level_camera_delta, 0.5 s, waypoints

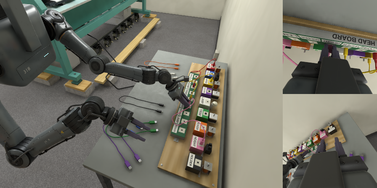R 9 534 341, 86 46 -22, -42 42 -80, 33. L 255 679 629, 66 70 -27, 38 0 93, 15. Base. Camera 734, 0 69 72, 100 0 0

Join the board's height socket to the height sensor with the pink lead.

R500500500 L499498501500500500515 B500500500
